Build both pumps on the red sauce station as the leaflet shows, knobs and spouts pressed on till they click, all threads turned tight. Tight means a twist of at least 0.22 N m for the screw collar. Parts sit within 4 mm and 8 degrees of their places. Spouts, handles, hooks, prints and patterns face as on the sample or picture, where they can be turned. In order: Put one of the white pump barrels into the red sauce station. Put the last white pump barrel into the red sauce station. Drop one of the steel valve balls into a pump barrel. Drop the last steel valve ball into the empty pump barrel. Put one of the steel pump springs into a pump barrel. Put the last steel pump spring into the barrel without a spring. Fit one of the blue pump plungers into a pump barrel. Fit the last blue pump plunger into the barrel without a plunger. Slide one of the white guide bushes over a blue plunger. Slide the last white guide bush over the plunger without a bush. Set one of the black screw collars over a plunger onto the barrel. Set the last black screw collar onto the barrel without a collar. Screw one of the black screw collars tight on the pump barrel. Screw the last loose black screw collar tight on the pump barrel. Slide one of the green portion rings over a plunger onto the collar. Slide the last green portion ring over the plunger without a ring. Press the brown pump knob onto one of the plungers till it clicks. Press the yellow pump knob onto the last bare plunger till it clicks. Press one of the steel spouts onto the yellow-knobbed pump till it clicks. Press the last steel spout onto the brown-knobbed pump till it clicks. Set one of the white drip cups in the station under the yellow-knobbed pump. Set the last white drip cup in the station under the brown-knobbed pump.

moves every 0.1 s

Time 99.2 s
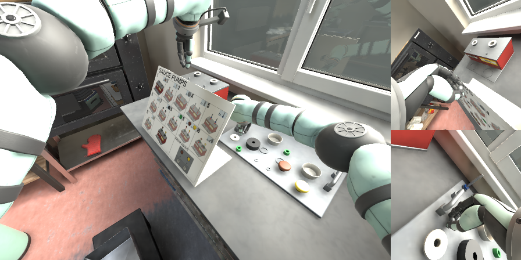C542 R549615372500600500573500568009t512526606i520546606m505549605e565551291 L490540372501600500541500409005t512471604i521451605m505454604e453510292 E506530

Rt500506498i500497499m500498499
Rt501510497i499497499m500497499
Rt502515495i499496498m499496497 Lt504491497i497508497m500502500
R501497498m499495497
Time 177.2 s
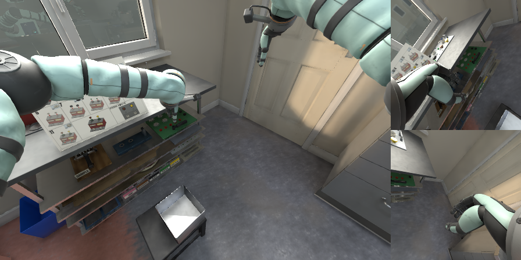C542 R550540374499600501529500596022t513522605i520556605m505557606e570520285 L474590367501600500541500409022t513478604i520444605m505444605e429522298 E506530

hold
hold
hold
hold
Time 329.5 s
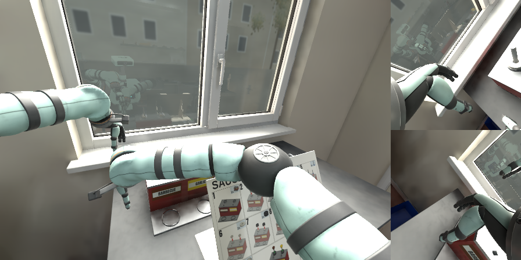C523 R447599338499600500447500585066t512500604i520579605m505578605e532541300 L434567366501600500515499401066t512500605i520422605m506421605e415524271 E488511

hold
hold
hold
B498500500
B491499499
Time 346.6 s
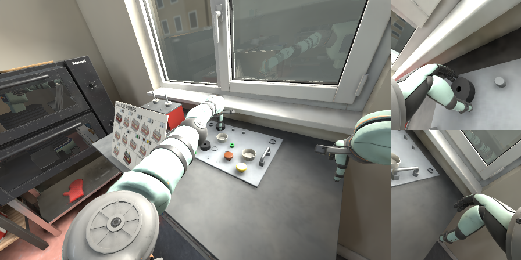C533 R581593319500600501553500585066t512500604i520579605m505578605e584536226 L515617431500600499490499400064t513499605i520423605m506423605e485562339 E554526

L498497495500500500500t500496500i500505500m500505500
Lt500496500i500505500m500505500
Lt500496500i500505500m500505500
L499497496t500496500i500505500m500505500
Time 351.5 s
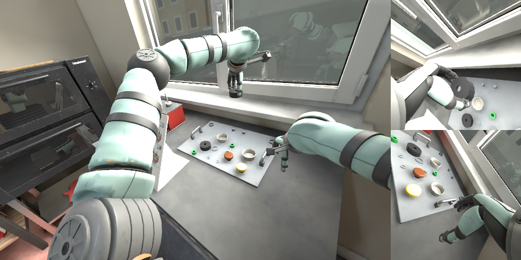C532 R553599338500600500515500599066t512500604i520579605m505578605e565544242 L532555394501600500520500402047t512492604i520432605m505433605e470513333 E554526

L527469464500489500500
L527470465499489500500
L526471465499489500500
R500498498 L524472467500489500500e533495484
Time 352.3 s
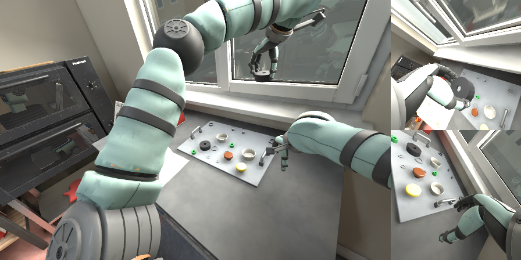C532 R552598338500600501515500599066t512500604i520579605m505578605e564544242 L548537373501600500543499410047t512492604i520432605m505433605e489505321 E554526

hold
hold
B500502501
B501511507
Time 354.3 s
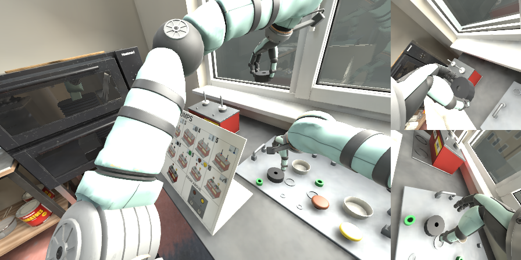C532 R552598338499600500515500599066t512500604i520579605m505578605e564544242 L548537374501600500543499410047t512492604i520432605m505433605e489505322 E554526

hold
hold
hold
R499511497
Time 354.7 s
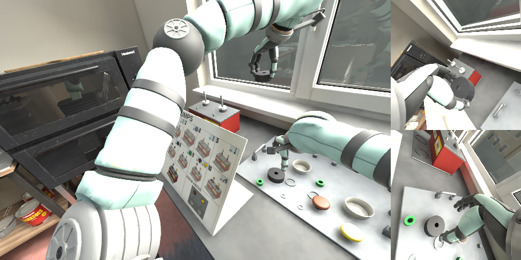C532 R553598338499600500515500599066t512500604i520579605m505578605e564544242 L548537373501600500543499410047t512492604i520432605m505433605e489505321 E554526

R498524498
R497529499 L498499500
R498529498
R499525497
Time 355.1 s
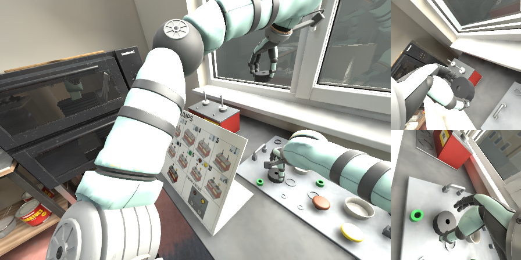C533 R552612337499600500515500599066t512500604i520579605m505578605e563551243 L548537374501600500543499410047t512492604i520432605m505433605e489505321 E554526

R499518497t500503500i500498500m500497500
R500509497500499500500t500505500i500495500m500495500
hold
Rt500505500i500495500m500495500
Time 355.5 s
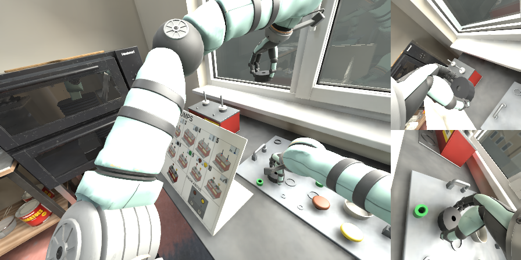C532 R552616337499600500514500599058t513504604i520574605m505574605e563555243 L548537374501600500543499410047t512492604i520432605m505433605e489505321 E554526

R499498498501501500500t500505500i500495500m500495500
Rt500505500i500495500m500495500
R500498498500500500500t500504500i500495500m500495500
Rt500499500i500495500m501500500
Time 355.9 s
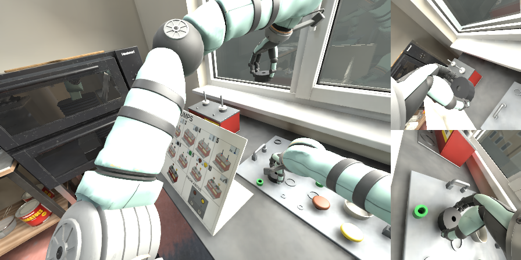C532 R552616337499600500515500599051t513507604i520570605m505570605e563555243 L548537374501600500543499410047t512492604i520432605m505433605e489505321 E554526

R499498498t500507500i500498500m500497499
Rt501515499i500495500m500494499
Rt501522497i499493499m500491498
Ri499492499
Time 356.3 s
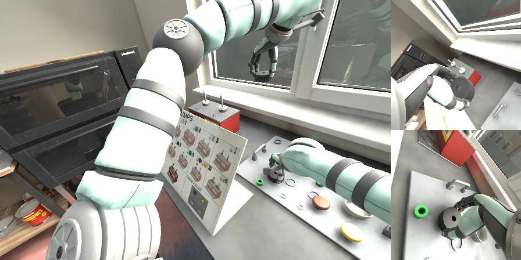C532 R552616337499600500515500599048t513509605i520569606m505569605e563555243 L548537374501600500543499410047t512492604i520432605m505433605e489505321 E554526

Rt501520497i499489499m500489498
hold
R499497497
hold
hold
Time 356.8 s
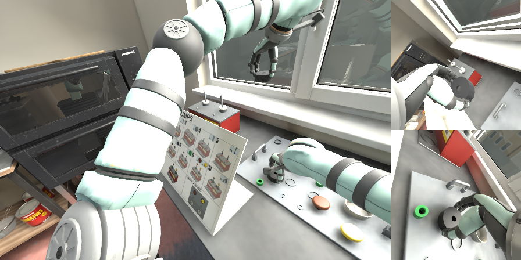C532 R552616337499600500515500599048t513509605i520569605m505569605e563555243 L548537374501600500543499410047t512492604i520432605m505433605e489505321 E554526

hold
R500486498
R501474496
R509468488e516477492 Lt500479498m501509499
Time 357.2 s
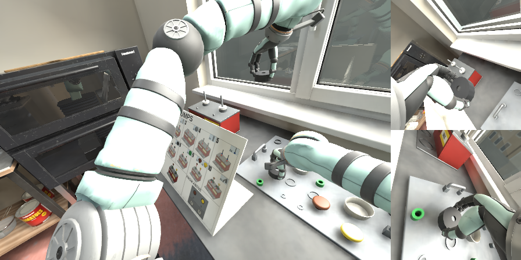C533 R552611337499600500515500599048t513509605i520569605m505569605e564551242 L548537374501600500543499410047t512492604i520432605m505433605e489505321 E554526

R519466480
R528468472500501500500 L500498497
R533470466500502500500
R536473464499503500500
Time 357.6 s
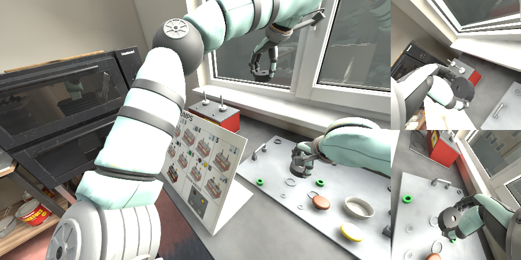C533 R565596324499600501517499599048t513509605i520569605m505569605e578539232 L548537373501600500543499410047t511492605i520433605m506433606e489505321 E554526

R536475464499503500500e529481467 Lt503479497
R536476464500503500500e526482466
R536476464
R537476463499502500500
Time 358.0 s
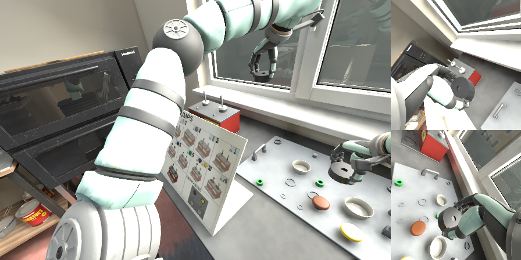C532 R581586310499600501521499598048t513509605i520569605m505569605e591531216 L548537374501600500543499410047t512492605i520432605m506433606e489505322 E554526

R537476463499503500500
R537476464
R537476464499502500500
R537476464499503501500
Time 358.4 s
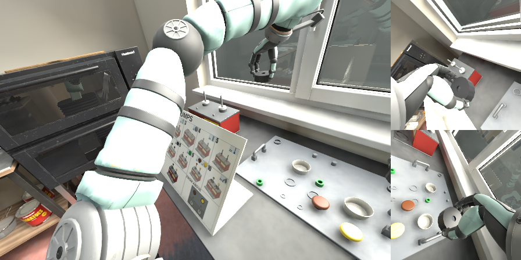C532 R597576294499600501524499597048t513509605i520569605m505569605e598527199 L548537374501600500543499410047t512492605i520432605m506433606e489505322 E554526

R536476464
R536477464499502500500e505494468
R536476465500503499500
R536476465500503500500
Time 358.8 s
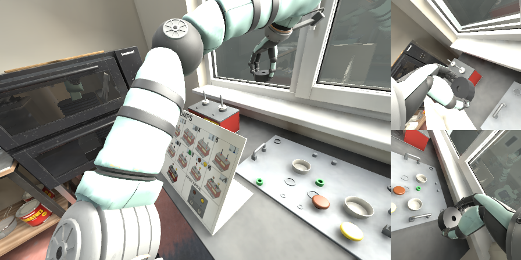C532 R613566279499600501528499596048t513509605i520569605m505569605e600524184 L548537374501600500543499410047t512492605i520432605m506433606e488505322 E554526

R535476465499502500500 Lt503479497m499510498
R535476465499502500500
R535476465500502500500
R535477465500503500500
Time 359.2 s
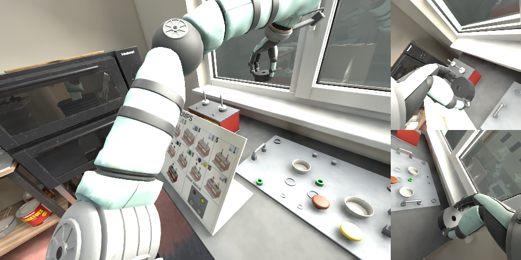C532 R628556264499600501531499595048t513509605i520569605m505569605e601523172 L548537374501600500543499410047t513492605i520432605m506433606e488505322 E554526

R533478467
R527481473499502499500
R519485481e498497497
R509491490500501500500e499497501
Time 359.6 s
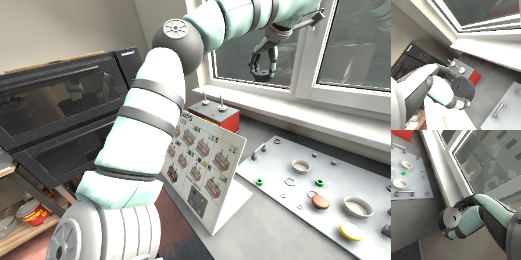C532 R639550253499600501533500594048t513509605i520569605m505569605e600523168 L548537374501600500543499410047t513492605i520432605m506433606e488505322 E554526

hold
hold
R499499500
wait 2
R498498500
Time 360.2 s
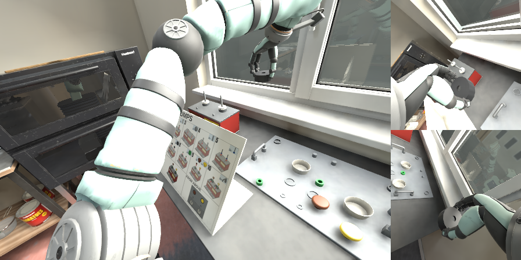C532 R640549253499600501534500594048t513509605i520569605m505569605e600523167 L548537374501600500543499410047t513492605i520432605m506433606e488505322 E554526

R498499501
hold
hold
hold
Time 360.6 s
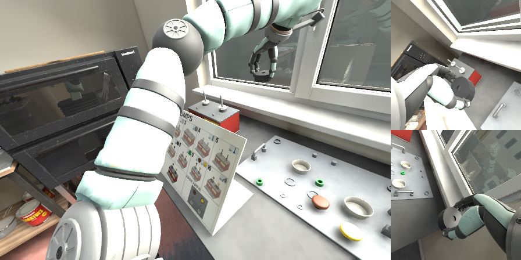C532 R640550254499600501534500594048t513509605i520569605m505569605e600523168 L548537374501600500543499410047t513492605i520432605m506433606e488505322 E554526

B498500500
B493500499
B485500498
B476500498
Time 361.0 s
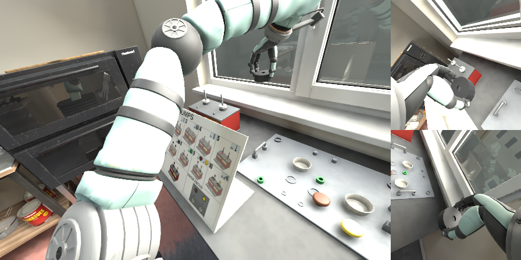C533 R639550253499600500534500594048t513509605i520569605m505569605e600522167 L547537373501600500543499410047t513492605i520432605m506433606e487504322 E554526

B468500497
B461500496
B455500495
B449500494
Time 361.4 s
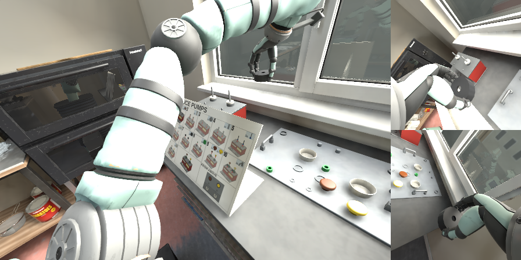C532 R639549253499600501534500594048t513509605i520569605m505569605e602522169 L547537373501600500543499410047t513492605i520432605m506433606e489504323 E554526

B443500494
B439500494
B436501493
B433501492
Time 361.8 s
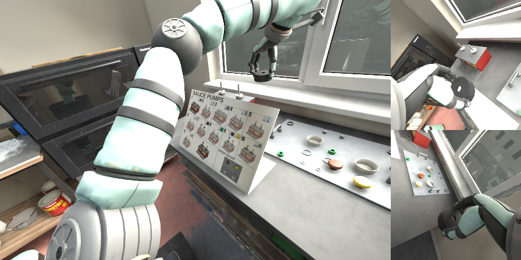C532 R639550253499600501534500594048t513509605i520569605m505569605e603522170 L547537373501600500543499410047t513492605i520432605m506433606e490504324 E554526

B431500492
B430500493
Lt500479497m500509497 B431500493
B432500492
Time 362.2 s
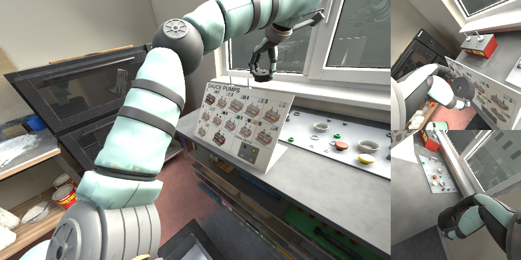C532 R640550254499600501534500594048t513509605i520569605m505569605e603523171 L548537374501600500543499410047t513492605i520432605m506433605e491505325 E554526

B433501492
B437501493
B441500494
B446500494
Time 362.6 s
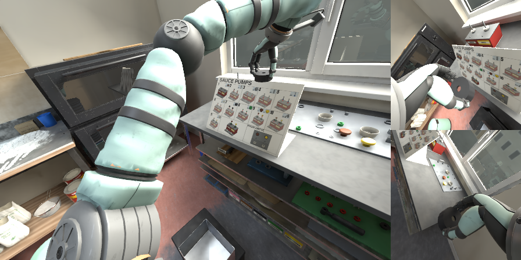C532 R640549254499600501534500594048t513509605i520569605m505569605e603523170 L548537374501600500543499410047t512492605i520432605m506433605e492505324 E554526

B451500495
B458500496
B465500496
B472500496
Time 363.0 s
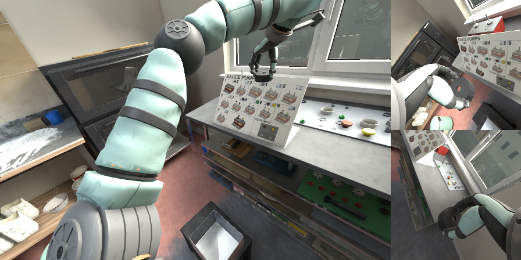C532 R640550254499600501534500594048t513509605i520569605m505569605e602523170 L548537374501600500543499410047t512492605i520432605m506433605e491505324 E554526

B480500498
Lt503479497i499510499 B488500499
hold
B498504498
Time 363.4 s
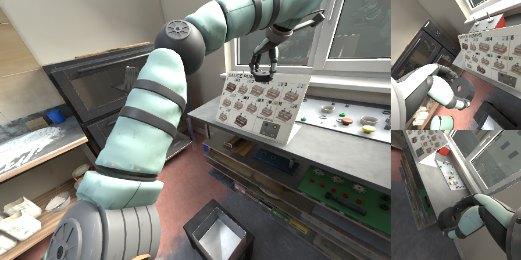C532 R640550254499600501534500594048t513509605i520569605m505569605e601523169 L548537374501600500543499410047t513492605i520432605m506433605e490505322 E554526

B497511496
B495518493
B492525491
B490532489
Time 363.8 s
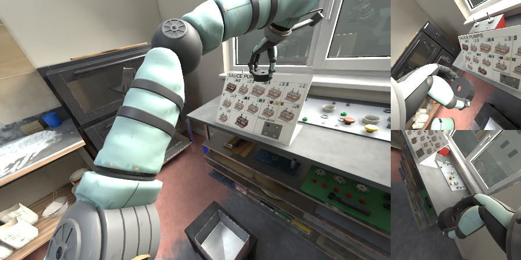C532 R639550254499600501534500594048t513509605i520569605m505569605e601522168 L547537374501600500543500410047t513492605i520432605m506433605e488505322 E554526

B488538486
B486544483
B485549481
B484553480
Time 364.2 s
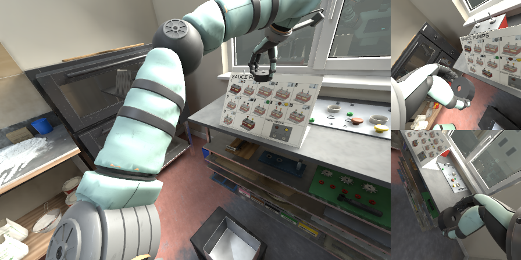C532 R639550254499600501534500594048t513509605i520569605m505569605e600523168 L548537374501600500543500410047t513492605i520432605m506433605e488505322 E554526

B482557479
Rt502520497 B481561477
Lt500479497i499511499 B481564476
B480566475
